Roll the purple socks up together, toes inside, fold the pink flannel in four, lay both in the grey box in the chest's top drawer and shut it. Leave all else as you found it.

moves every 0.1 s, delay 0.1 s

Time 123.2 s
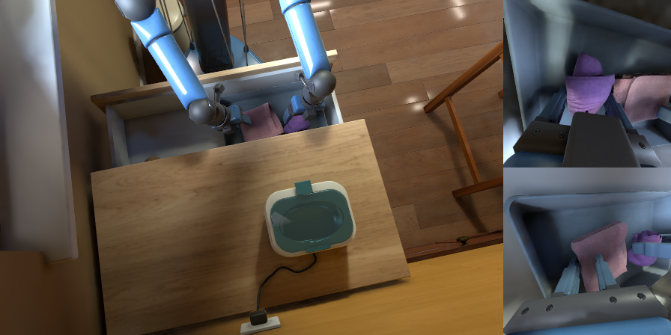C577 R496783357546587516586452517032e430696408 L541786362481598493404480482070e527699437

R491476499497500510503 L502469501
R493466499494501515500 L504460502
R496461500491502519524 L505455502500500498500
R504458501491501521500 L502454500500499492500
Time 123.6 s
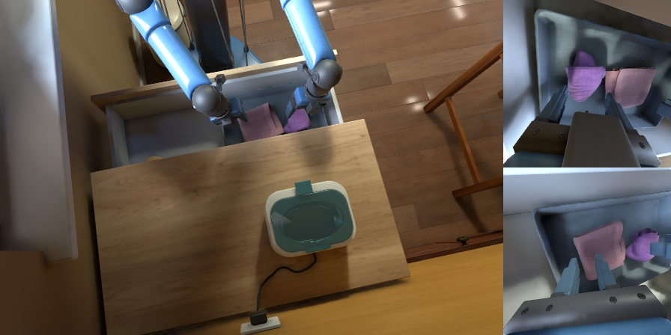C577 R493769357526596507594473519036e429698414 L543769363482598492404481482070e525700441

R510458502493501522530 L497456499500499486500
R510467501496501517500 L495467499500499486500
R507479501498500511500 L495480499500499490500
R503490501 L497491499500500495500
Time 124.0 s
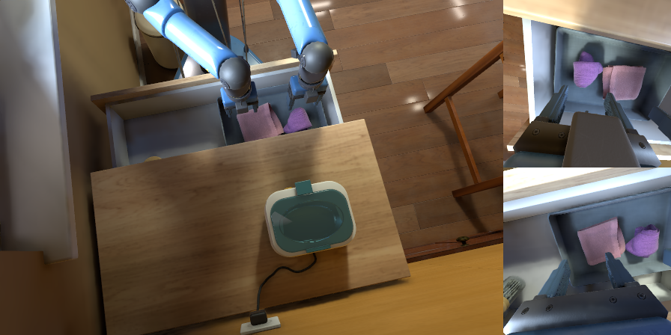C577 R497755358501600500598499519066e437696412 L541755363500600491402499480070e523700445

L499497499
R500500500
hold
hold
hold
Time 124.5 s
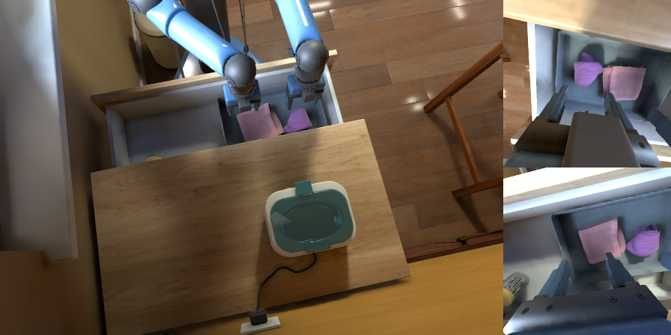C577 R497754358500600500598500519066e438696411 L541754362502600492402500480070e522700445

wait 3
R499499500 L499498501499500500495
R497494501 L497494503498500500500
R492487503 L495489507497500499479
R484476504 L490480513493500498500
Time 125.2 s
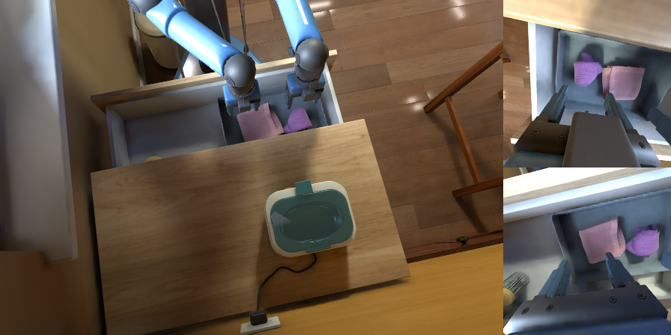C577 R496752358500600500598500519066e436696412 L540752363502599489402500480060e522701448

R477466506 L485472519490500498481
R469464505497500500500 L481472525490500498500
R461468502494500499500 L479477529491500498490
R456475497492500499500 L478486532492500498500
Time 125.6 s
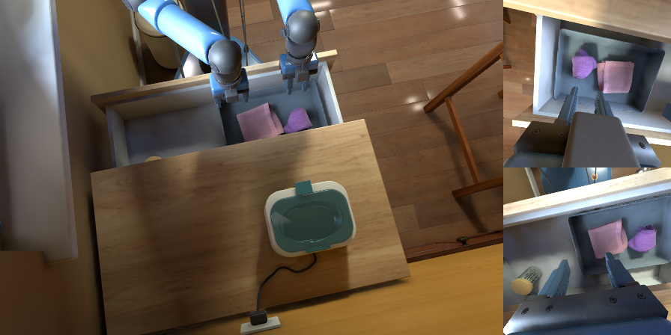C577 R485738360501600497598500520066e428699418 L533741372505597476402500480027e519700467

R453481493490500499500 L477494534494500499492
R451484492488500498500 L477498534495500499500
R451485491487500498500 L477499534495500499493
R451485491487500498500 L477499535495500500500
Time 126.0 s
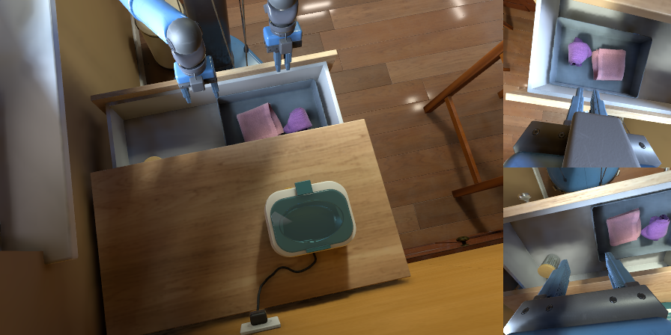C577 R464730357505598481598499520066e416701430 L523739387507594467402500480011e523694488

R451486492488500498500 L477500535495500500490
R455487492489500499500 L478505531496500499500
R460488492489500499500 L479511527497500499500
R471492494492501499500 L483522517497500500500
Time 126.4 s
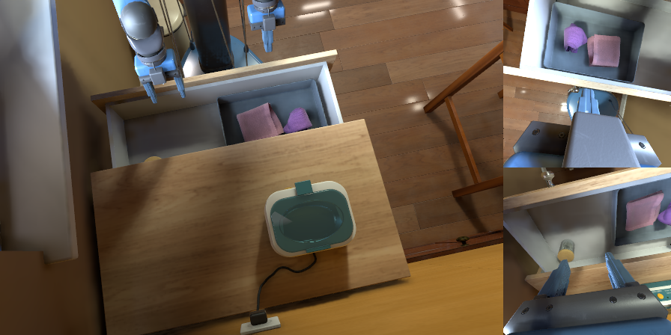C577 R444723354508593464598500520066e410700444 L514740402509591460402501480000e543686498

R485496496496501500500 L487534505
R494498497498500500500 L489541498
L491541496
L494533493
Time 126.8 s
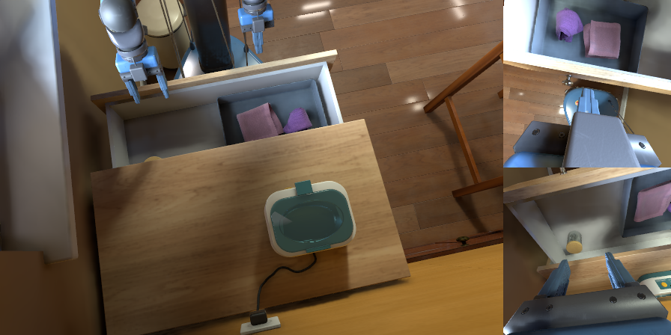C577 R438721353509591458598500520066e410699447 L508755404509591458402500480000e549688491

L498522488499501500500
L501511485498501500500
L503505485498500500500
L504502479497500499500
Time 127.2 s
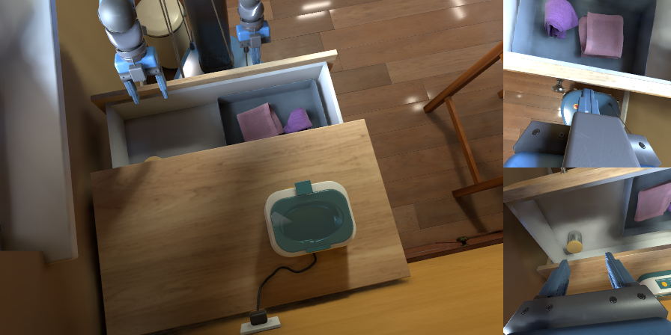C577 R437721353509591458598500520066e410699447 L507764399508590457402500481000e543690489

L506501469496500499500
L508500459495500499500
R500501498 L509499455494500499500
L509499455494500499500
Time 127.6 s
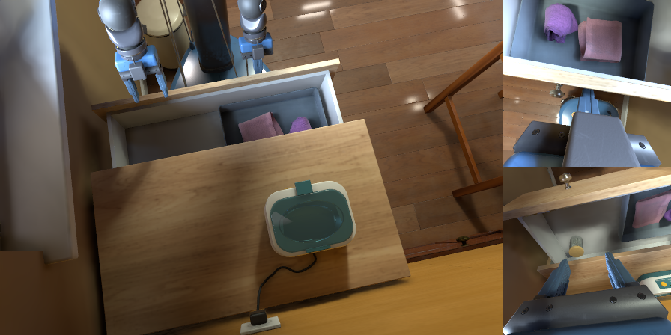C577 R437721353509590458598500520066e410699447 L510764385510587451402500481000e533695484

L509499456494500499500
L508499457494500498500
L508499457494500498500
L508499457494500499500
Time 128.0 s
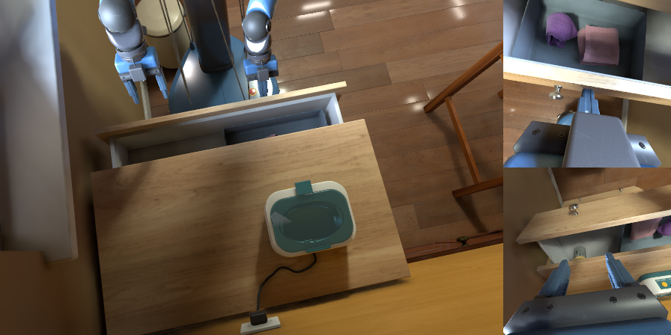C577 R437722353508591458598500520066e410699447 L514764366511582444402500481000e525699473

L509499457494500499500
L509499457494500499500
L509499458495500499500
L507499465496500499500
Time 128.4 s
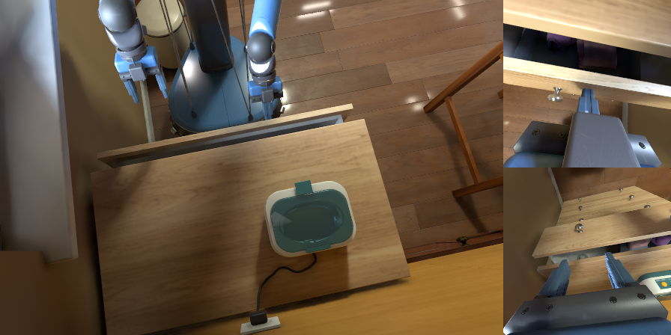C577 R437721353509591458598500520066e410699447 L517764350512577437402500481000e522700463

L505499474
L504500483499499500500
L503500487
L502500491
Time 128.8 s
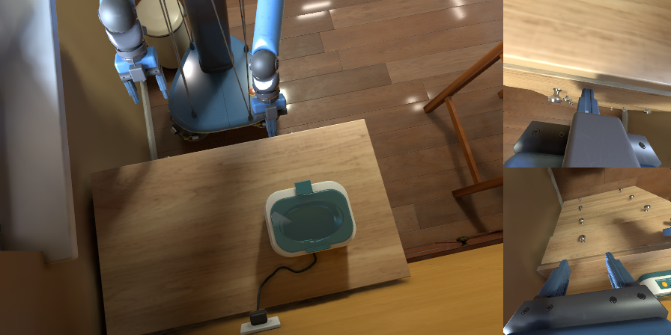C577 R437722353508591458598500520066e410699447 L520764336513574434402499480000e521701451

L501500495
hold
L500500500
hold
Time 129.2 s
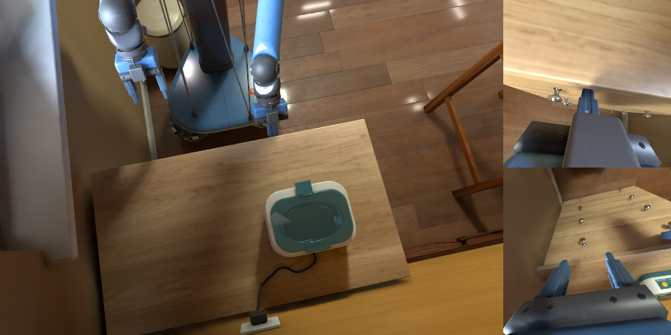C577 R437722353509591458598500520066e410699447 L520764334513574434402499480000e520701450

hold
hold
hold
hold
